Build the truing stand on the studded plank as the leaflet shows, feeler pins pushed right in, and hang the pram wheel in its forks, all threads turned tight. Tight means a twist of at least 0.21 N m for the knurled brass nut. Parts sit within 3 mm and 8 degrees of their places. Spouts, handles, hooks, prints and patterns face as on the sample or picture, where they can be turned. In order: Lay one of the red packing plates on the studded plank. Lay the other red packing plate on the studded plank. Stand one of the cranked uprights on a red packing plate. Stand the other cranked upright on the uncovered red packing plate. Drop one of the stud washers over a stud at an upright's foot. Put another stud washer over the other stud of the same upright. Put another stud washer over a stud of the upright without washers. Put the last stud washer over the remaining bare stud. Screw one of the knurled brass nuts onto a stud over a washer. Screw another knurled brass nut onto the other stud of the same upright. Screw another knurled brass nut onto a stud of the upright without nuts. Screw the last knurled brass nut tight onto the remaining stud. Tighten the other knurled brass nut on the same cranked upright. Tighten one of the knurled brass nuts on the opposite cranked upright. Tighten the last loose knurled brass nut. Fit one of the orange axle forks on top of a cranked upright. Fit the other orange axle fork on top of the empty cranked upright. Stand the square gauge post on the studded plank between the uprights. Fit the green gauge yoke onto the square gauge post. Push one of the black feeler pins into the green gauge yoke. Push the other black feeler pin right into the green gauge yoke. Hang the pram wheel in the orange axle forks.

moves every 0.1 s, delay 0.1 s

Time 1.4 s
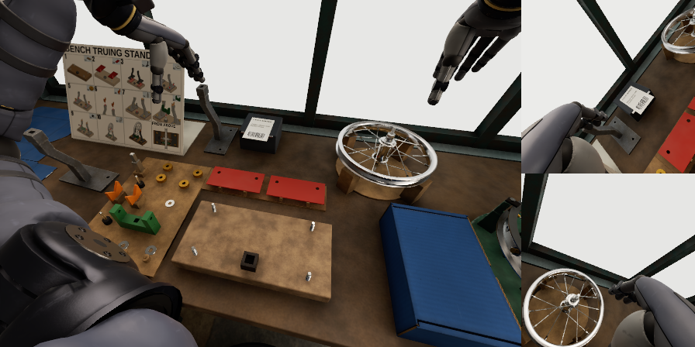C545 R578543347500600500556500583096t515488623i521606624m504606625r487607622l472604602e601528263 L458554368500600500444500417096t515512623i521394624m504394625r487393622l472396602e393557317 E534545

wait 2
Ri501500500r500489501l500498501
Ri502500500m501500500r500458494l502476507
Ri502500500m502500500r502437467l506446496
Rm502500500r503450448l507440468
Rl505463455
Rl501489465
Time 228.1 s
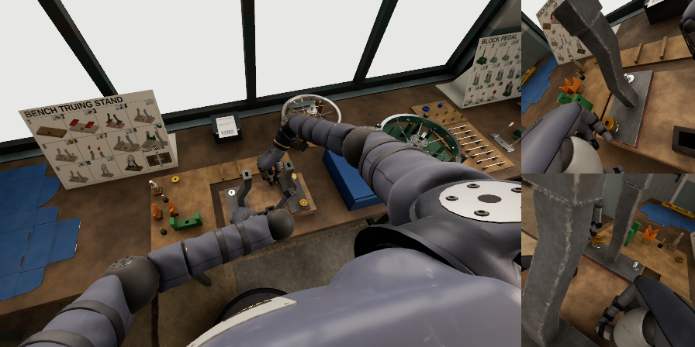C557 R512681360515594470409501458000t518541624i518551625m506545563r490543556l478541551e558597331 L490676315500600501586501450022t515480624i516431625m506456574r490460566l479461559e442613266 E473557

L485501509i500495501
L489501515i500493501
L494501520i500492501
Rr500500499 L504500521i500493501
L512500518
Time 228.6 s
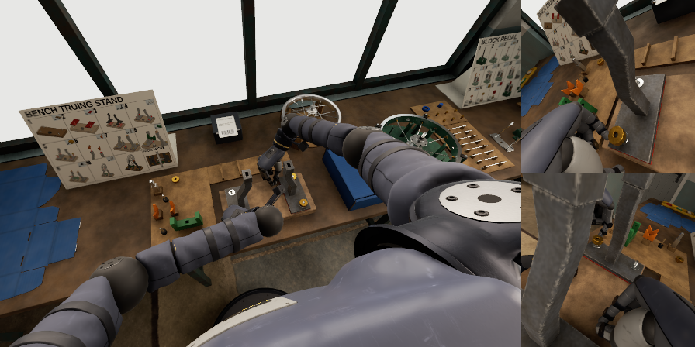C557 R512681360515594470409501458000t518541624i518551625m506545563r490543556l478541551e558597331 L484676319499600501587501450025t515480624i514425625m506456574r490460566l479461559e439612266 E473557

L516501510i501502500
L517501503i501505500
L514501495i500506499e508497505
L511501489i500508499e502495506
L505501485i499509499e497501499
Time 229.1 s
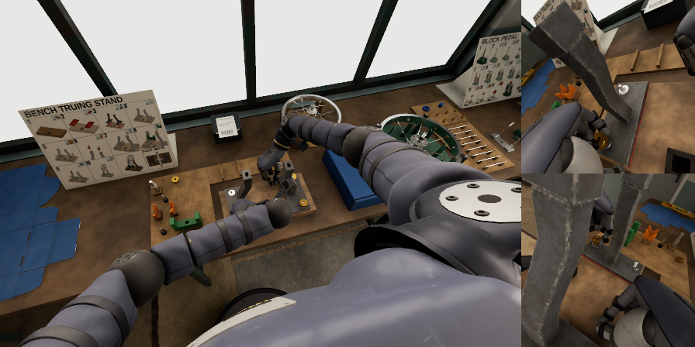C557 R512681360515594470409500458000t519541624i518551625m506545563r490543556l478541551e558597331 L491676322500600501586501450027t515480624i516420626m506456574r490460566l479461559e446610269 E473557

L498501482i499509499e491504495
L489502484i498504499e485503495
L484501491i499500500
L484501500i499497500
L485501506
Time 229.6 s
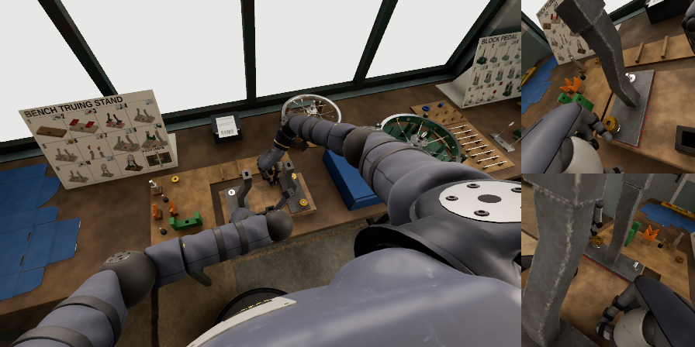C557 R512681360515594470409501458000t518541624i518551625m506545563r490543556l478541551e558597331 L489676315500600501586501450022t515480624i515430625m506456574r490460566l479461559e441611268 E473557

L488501512i499495501
L492501518i499493502
L500501520i500492502
L509500520
L515501514
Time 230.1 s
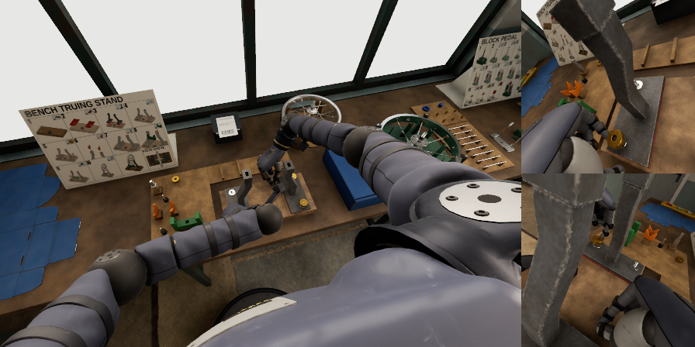C557 R512681360515594470409501458000t518541624i518551625m506545563r490543556l478541551e558597331 L484676320499600501587501450025t515480624i514423626m506456574r490460566l479461559e439610269 E473557

L518500507i501504499
L516501498i501505499e512498503
L514501492i501508499e507498503
L509501486i500511499e501503496
L502501482i499511499e496510489
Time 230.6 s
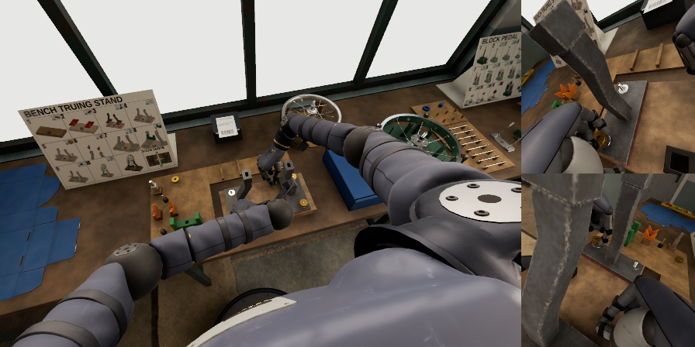C557 R512681360515594470409500458000t519541624i518551625m506545563r490543556l478541551e558597330 L491676321500600501586501450028t515480624i517419626m506456574r490460566l479461559e445608271 E473557

L493502482i499509499e489508491
L486501488i498502499e484503495
L484501497i499498500e484499498
L484501503
L488501510i499495501
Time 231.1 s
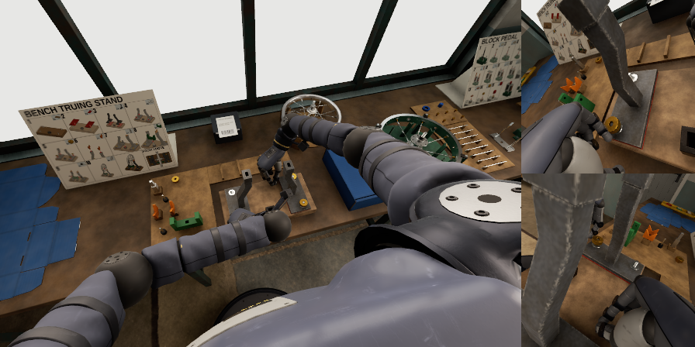C557 R512681360515594470409501458000t518541624i518551625m506545563r490543556l478541551e558597331 L488676315500600501586501450021t515480624i516432624m506456574r490460566l479461559e440611268 E473557

L490501516i499493501
L497501519i499492501
L505501521i500494501
L513501516i501498501
L518501510i502502500
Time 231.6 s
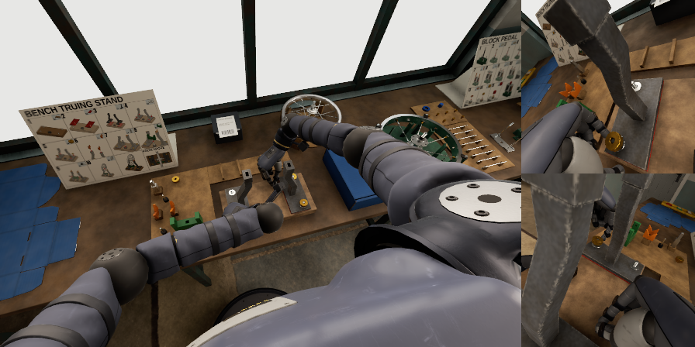C557 R512681360515594470409501458000t518541624i518551625m506545563r490543556l478541551e558597331 L485676321499600501587501450026t515480624i514422626m506456574r490460566l479461559e440609269 E473557

L517501501i501504500
L516500494i501508499e509498503
L510501488i500510499e503502498
L504501484i499511499e498508491
L495502482i499508499e491507491
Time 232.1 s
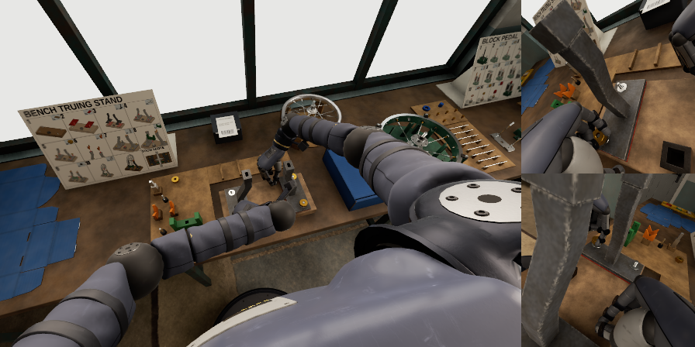C557 R512681360515594469409500458000t519541624i518551625m506545563r490543556l478541551e558597330 L492676321500600501586501449026t515480624i517423626m506456574r490460566l479461559e445609270 E473557

L488502485i498503500e485504495
L485501494i499499500
L484501501i499497500
L486501508i500496500
L488501513i499494501
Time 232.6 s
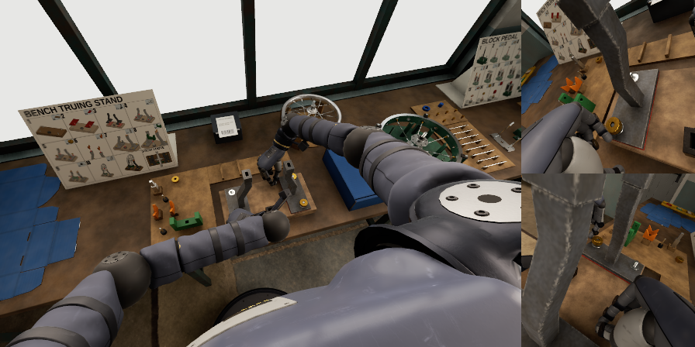C557 R512681360515594470409500458000t518541624i518551625m506545563r490543556l478541551e558597331 L487676315500600501586501450021t515480624i515432625m506456574r490460566l479461559e439611267 E473557

L494501519i499492501
L502501521i500492501
L511501519
L516501513
L517500504i501503500
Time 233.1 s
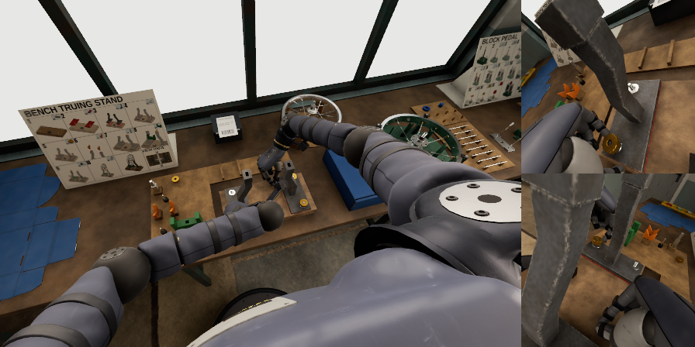C557 R512681360515594470409501458000t519541624i518551625m506545563r490543556l478541551e558597331 L486676322499600501587501450026t515480624i514422626m506456574r490460566l479461559e441609269 E473557

L516500497i501505500e511496504
L512501490i501507500e506501499
L508502485i500509499e502509490
L500502482i499510499e495514484
L491502483i498507499e490515482
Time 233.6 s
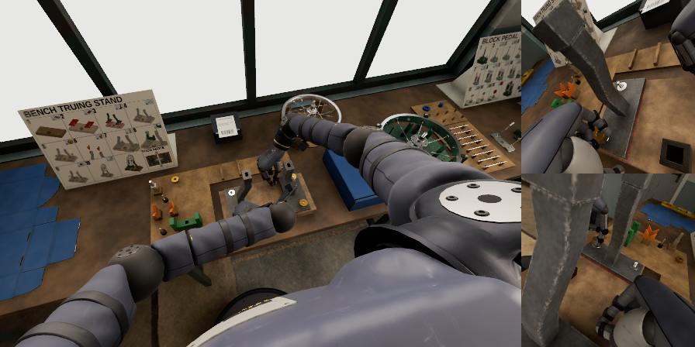C557 R512681360515594469409500458000t519541624i518551625m506545563r490543556l478541551e558597330 L492676320500600501586501449026t515480624i518423626m506456574r490460566l479461559e445610269 E473557

L485502490i498502500e488513483
L484502497i498499500e488511485
L484501505i498496501e490505492
L487501511i499495501
L492501517i499493501
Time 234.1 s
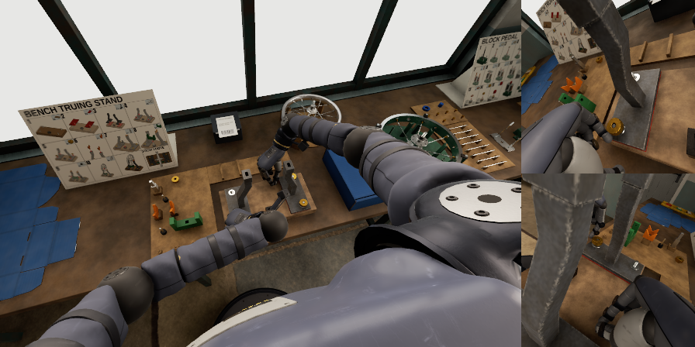C557 R512681360515594470409500458000t518541624i518551625m506545563r490543556l478541551e558597331 L486676315500600501587501450021t515480624i515433625m506456574r490460566l479461559e440616262 E473557

L498501519i500493500
L499499518
L495498513
L494499507i500501500
Li500502500
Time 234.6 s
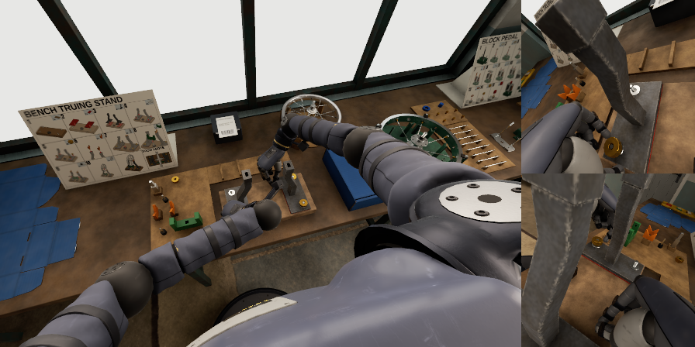C557 R512681360515594470409500458000t519541624i518551625m506545563r490543556l478541551e558597331 L483676322499600501587501450025t515480624i515425625m506456574r490460566l479461559e440614264 E473557

hold
hold
hold
L500501501
hold
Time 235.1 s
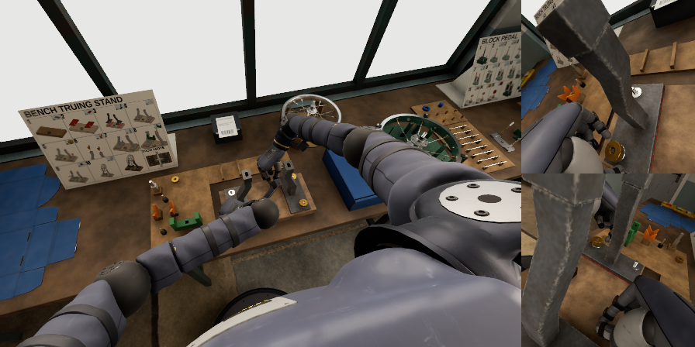C557 R512681360515594470409500458000t518541624i518551625m506545563r490543556l478541551e558597331 L482676322500600501587501450024t515480624i515426625m506456574r490460566l479461559e439614264 E473557

L499502502
hold
L500502502
hold
hold
Le497496504
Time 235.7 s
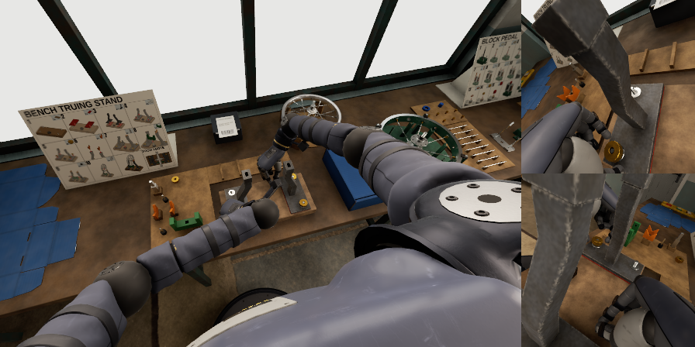C557 R512681360515594470409500458000t518541624i518551625m506545563r490543556l478541551e558597331 L482676322500600501587501450024t515480624i515426625m506456574r490460566l479461559e439614264 E473557

Le495490511
Le494485516
Le494482518
L501501501e497485514
R501510496 L506502498e503495505
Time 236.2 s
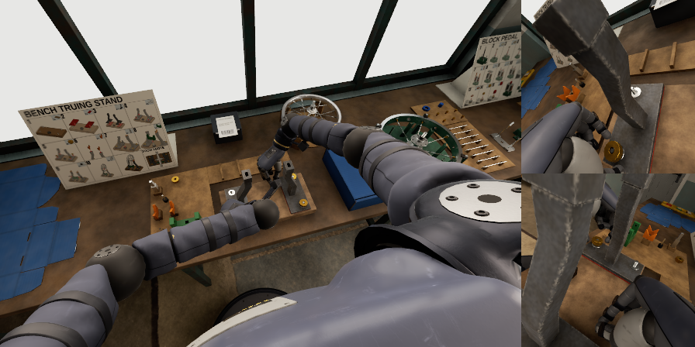C557 R512681360515594470409500458000t519541624i518551625m506545563r490543556l478541551e558597331 L482676322499600501586501450024t515480624i515426625m506456574r490460566l479461559e437608270 E473557

L510503498e509503499
L512502504
L514501507
L517501505i501505500
L517501499i501506500
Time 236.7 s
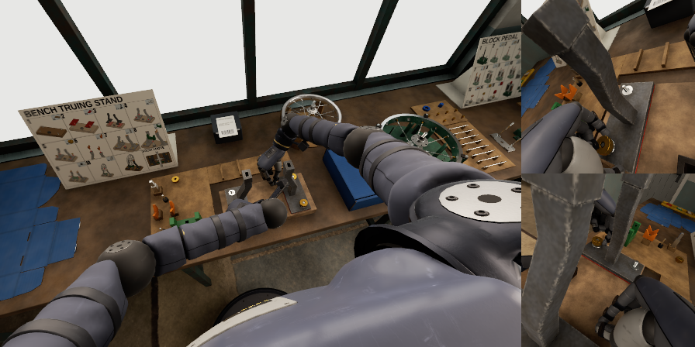C557 R512681360515594470409501458000t519541624i518551625m506545563r490543556l478541551e558597331 L488677323499600501587501450026t515480624i514422626m506456574r490460566l479461559e442607271 E473557

L513500492i501508500
L508501487i501508499e500498501
L501501484i500506499e494496503
L494501485i499503499e489499500
L489501489i499500500e485502497
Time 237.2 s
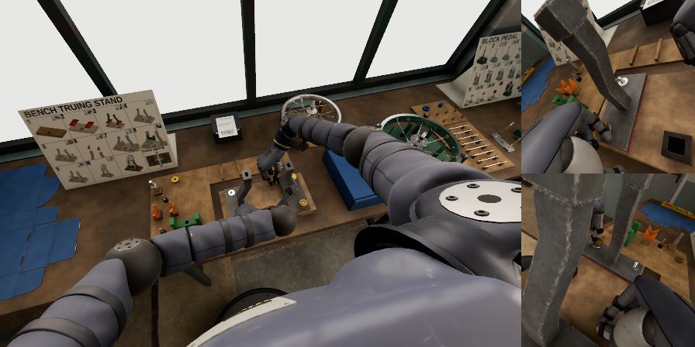C557 R512681360515594470409500458000t518541624i518551625m506545563r490543556l478541551e558597331 L492677317500600501586501450022t515480624i516431625m506456574r490460566l479461559e445607272 E473557

L486501494i499498500e484501497
L484501501i499496501
L485501507i499494501
L487502513i499492501
L492502518i499489502
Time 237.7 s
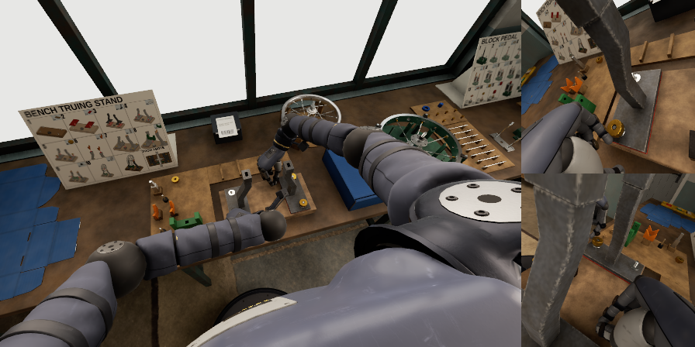C557 R512681360515594470409500458000t518541624i518551625m506545563r490543556l478541551e558597331 L486677316499600501587501450020t515480624i515435624m506456574r490460566l479461559e438607272 E473557

L499501521i499488502
L508500520
L514500514i501499500
L515501507i501501499
L515501500i501503499
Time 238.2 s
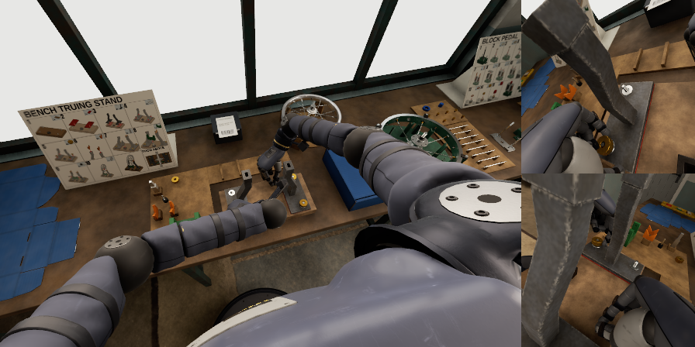C557 R512681360515594470409500458000t519541624i518551625m506545563r490543556l478541551e558597330 L488677323500600501587501450027t515480624i514421626m506456574r490460566l479461559e441605273 E473557

L513501494i501505499
L509501489i500506500
L504501486i500506500e498511489
L497501484e493516483
L489502485i498503499e488516482
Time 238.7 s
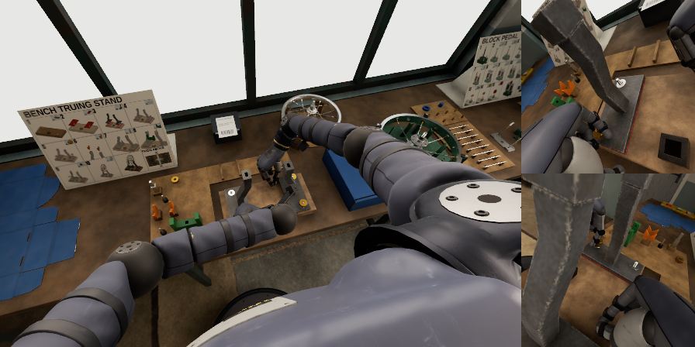C557 R512681360514594469409500457000t518541624i518551625m506545563r490543556l478541551e558597330 L493677318500600501586501449024t515480624i517427626m506456574r490460566l479461559e445608271 E473557

L484502491e486513484
R501508496 L482502498i498498500e487511485
R501505496 L484502505i498496501e491509488
R501500496 L484502509i498492501e493506491
R500493497 L483501510i499488502e493504493
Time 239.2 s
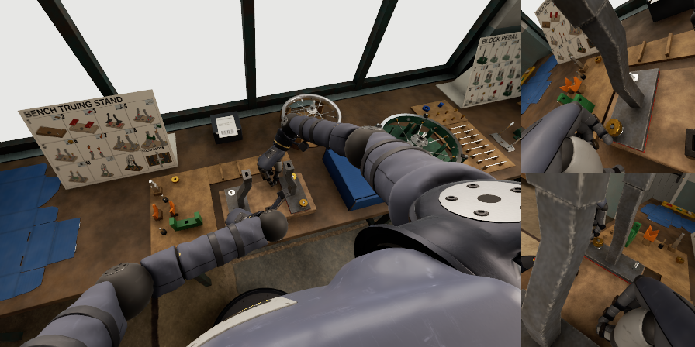C557 R512681359515594470410500457000t516541624i518551625m506545563r490543556l478541551e559596330 L487677315500600500586500450018t515480624i516438623m506456574r490460566l479461559e440614263 E473557

R499490500 L485501511i498484502e493502496
R499493502e506493503 Li499487501e497500498
Li500498500
Li501503500
Rt499505498i499494498m500500499r499501499l500501500 L500500499i501505500
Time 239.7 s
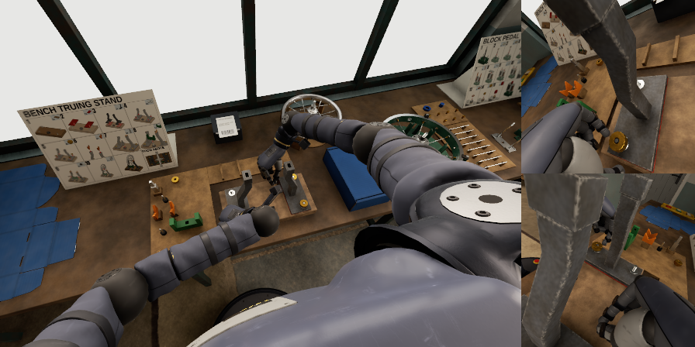C557 R512678358515594469410500457000t516541624i518551625m506545563r490543556l478541551e563594330 L482677317500600500587501450026t515480624i514422625m506456574r490460566l479461559e438615260 E473557

Rt499503499i499496499m500500501r500500501l501500501
Rm500499503r500499503l501499503
Rm500499504r500499504 L499500500
Rt500504498m500499503r500499503l501499503
Ri501497499m500500502 L500500499
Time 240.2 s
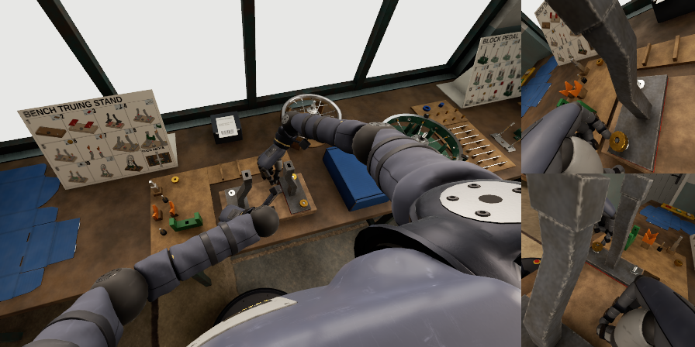C557 R512678358515594469410500457000t515540624i517551625m506544566r490542559l478541553e563594330 L482677317500600501587501450024t515480624i515426625m506456574r490460566l479461559e438615260 E473557

L500500499
Rm500500501
R500499500
R500490500500502500500 L499490500
R500478500501504501500t499504498 L498478502500501500500
R499464501503509501500 L486475511500505500500
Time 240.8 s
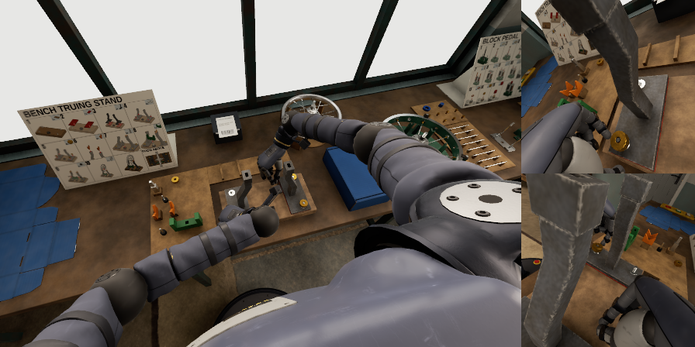C557 R512677358514594469409500458000t516539624i517550625m506544568r490542560l479540554e564594330 L482676317500600501587501450024t515480624i515426625m506456574r490460566l479461559e438615260 E473557

R497455501505516502500 L472479522500508500500
R496451501507521502500t500504499i501499500 L461487529500511500500e464483508
R495452500507523503500e547471491 L458494532499513500500e463481507
R495455500507524503500 L457499532499515500500e465482503
R496458499507524503500i500498499 L458501533500516499500e468483500
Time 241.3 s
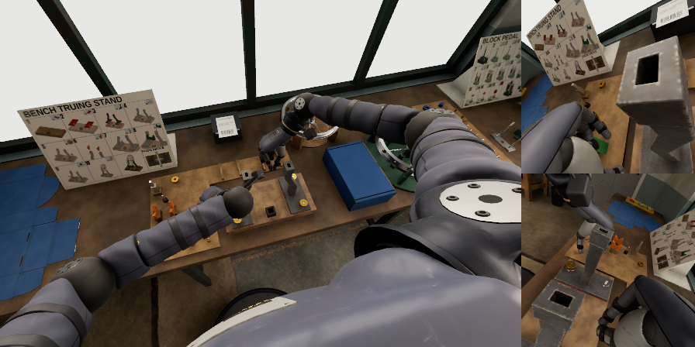C557 R510654359503597476401500486000t515539624i518550625m506544568r490542560l479540554e588582328 L467667329499600500577500437024t515480624i515426625m506456574r490460566l479461559e423608264 E473557

R497459499507524503500 L458503532501517499500e471483499
R496460499507524503500 L458503532501517500500e474483499
R496460499507524503500 L458503532500517500500e478483501
R495460499507524503500 L458503532500517500500e482484502
R495458499507524503500 L458504533500517500500e487485503
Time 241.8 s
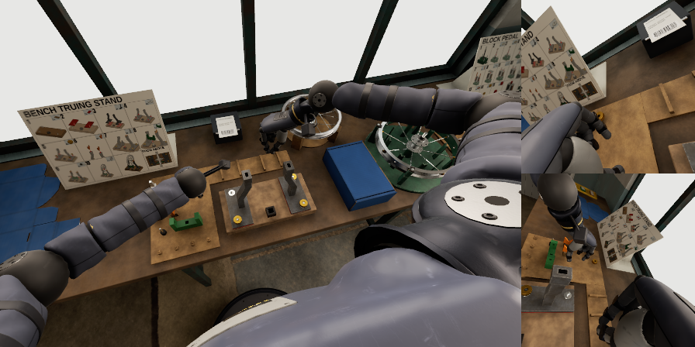C557 R508632360491599492405494530000t516539624i518551625m506544568r490542560l479540554e604568322 L445668346500600499555499416024t515480624i515426625m506456574r490460566l479461559e409599265 E473557

R495457499507524503500 L458506532500516500500e493486506
R495455500507524503500 L459510531500514499500e502489510
R494452501507523503500 L462515530501512499500e512494513
R495457501505518502500 L472521522501508500500e520501513
R496466501503513501500 L485526512501504501500e523506511
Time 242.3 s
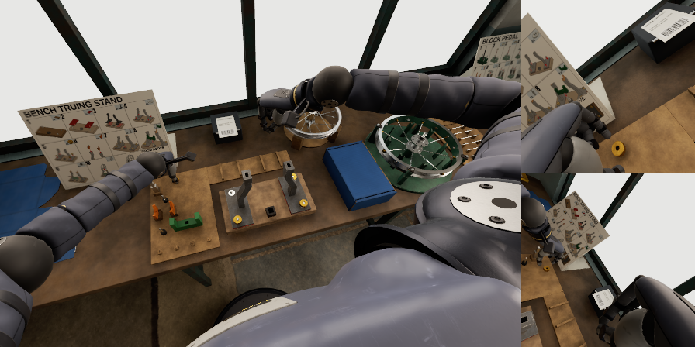C557 R505609360486598510426483565000t516539624i518551625m506544568r490542560l479540554e608562319 L423672363501600499530499405024t515480624i515426625m506456574r490460566l479461559e408593269 E473557

R498480501502507501500 L495521504500502500500e518507506
Le508504502
R500499500i500497499
hold
hold
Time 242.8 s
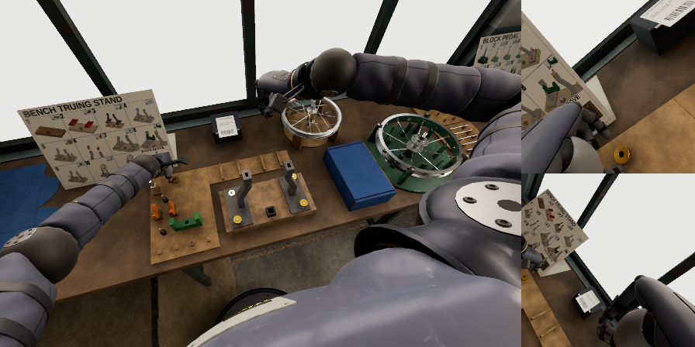C557 R504599361486598515435479573000t516539624i518551625m506544568r490542560l479540554e607561321 L419679366500600499526499403024t515480624i515426625m506456574r490460566l479461559e414594272 E473557

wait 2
L501500500
R500500499t499504499
L501500500
hold
Rt500503499
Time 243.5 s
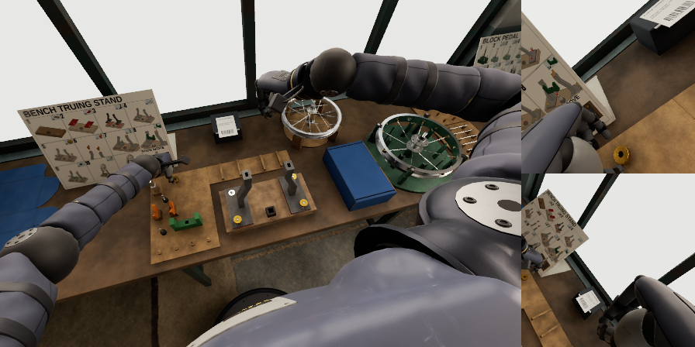C557 R504599361486598515435479573000t515540624i517551625m506544568r490542560l479540554e607561321 L419679367500600499526499403024t515480624i515426625m506456574r490460566l479461559e415594272 E473557

L500504499
L500513499501500501500
L500518499
L500517500
L500511501
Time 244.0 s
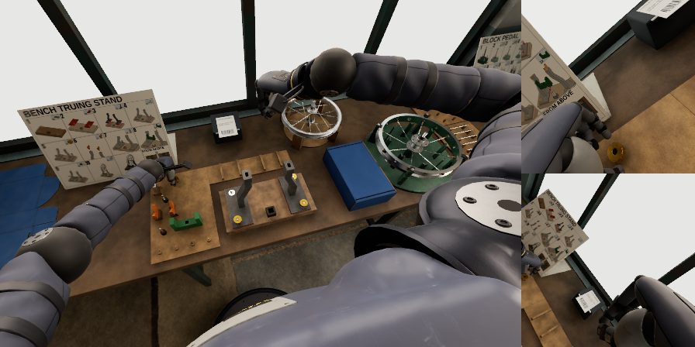C557 R504599361486598515435479573000t515540624i517551625m506544568r490542560l479540554e607561321 L419685366500600500526500403024t515480624i515426625m506456574r490460566l479461559e419596273 E473557

L500505500
hold
hold
hold
hold
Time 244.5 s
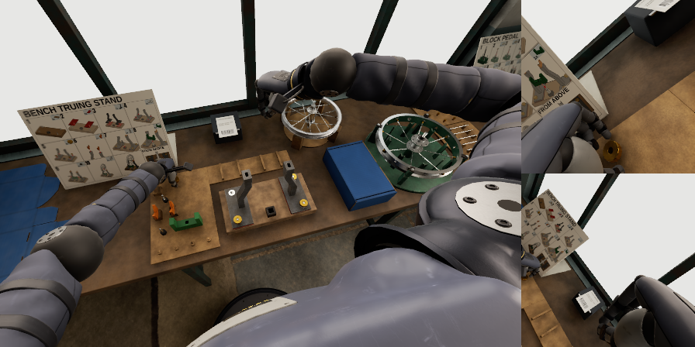C557 R504599361486598515435479573000t515540624i517551625m506544568r490542560l479540554e607561321 L419687366500600500526500403024t515480624i515426625m506456574r490460566l479461559e423597274 E473557

Lt501495500i500505500
hold
Lt500495500i500505500
Lt500496500i500505500
Lt500496500i500505500
Lt500495500i500505500
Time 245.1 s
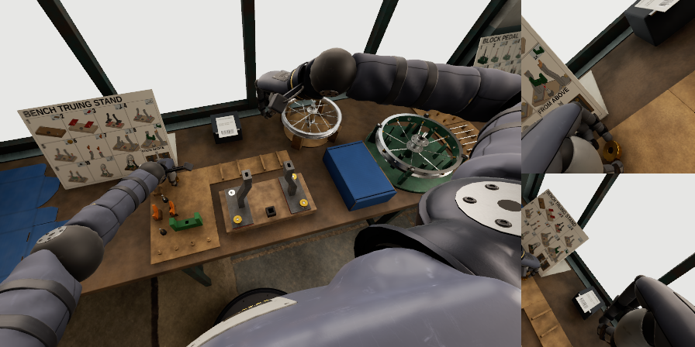C557 R504599361486598515435479573000t515540624i517551625m506544568r490542560l479540554e607561321 L419687366499600500526500403016t515475625i515432626m506456574r490460566l479461559e423597274 E473557

Lt500499499i500502499
Lt500495498i500506498m500500499r500500499
Lt501490497i501510497m500500497r500500497l500500497
Lt501488497i502511497l501500497
Lm500500497r500500497
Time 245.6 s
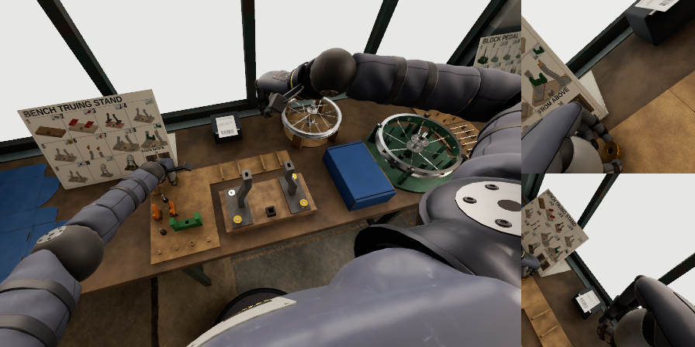C557 R504599360486598515435479573000t515540624i517551625m506544568r490542560l479540554e607561321 L419687366499600500526500403013t515473624i515435625m506456572r490460564l479461557e423597274 E473557

Lm500500497r500500497l501499498
Lm500500497l500500498
Lm500500497r500500497l500500498
Lm500500497l500500498
Lm500500497r500499497l500499498
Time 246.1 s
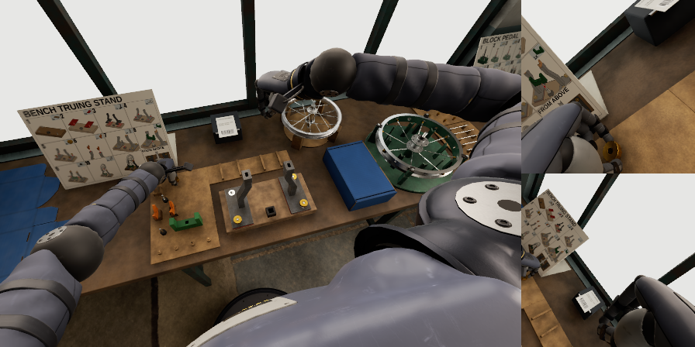C557 R504599360486598515435479573000t515540624i517551625m506544568r490542560l479540554e607561321 L419687366499600500526500403012t515472624i516435625m506456567r490460560l479460554e423597274 E473557

hold
L500499500m500500497l500499498
Lm500499498r499499499
L499499500
hold
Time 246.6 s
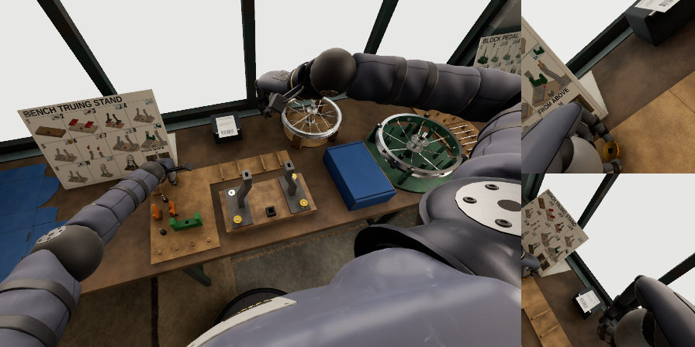C557 R504599360486598515435479573000t515540624i517551625m506544568r490542560l479540554e607561321 L419687366499600500526500403013t515472624i516435625m506455563r490459557l478459551e423597274 E473557

Lt502489498m500500499r500499499l500499500
L500499499
L504489499500502500500
L509478498500504500500
L520471493500508500500
L534471488500513499500e469489489
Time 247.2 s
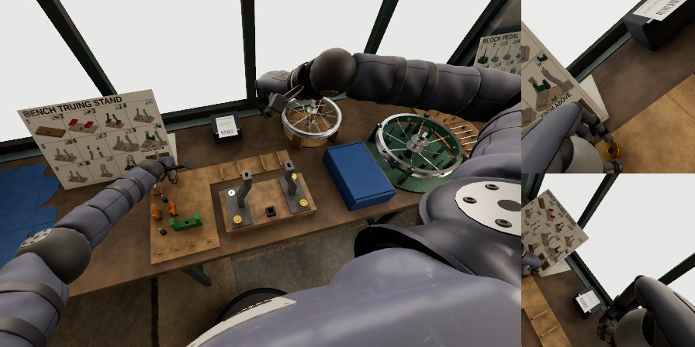C557 R504599360486598515435479573000t515540624i517551625m506544568r490542560l479540554e607561320 L421682366499600500523500403012t516472624i516435625m506455562r490458556l478458551e416596272 E473557

L544474485500518499500e477489493
L549478484500521500500e485491496
L551482484500522500500e492492500
L551484484499523500500
L550485484499522499500
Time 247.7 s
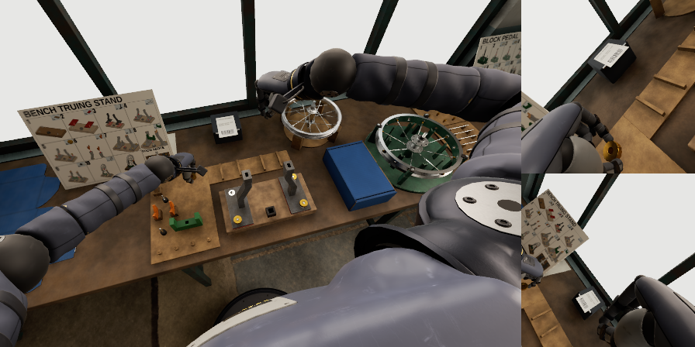C557 R504599361486598515435479573000t515540624i517551625m506544568r490542560l479540554e607561321 L443670359499600501491501400012t516472624i516435625m506455562r490458556l478458551e405591269 E473557

L551486484500521499500
L551490484500520499500
L550496484500518500500
L538509488500512500500
L520521493499507500500e514507504
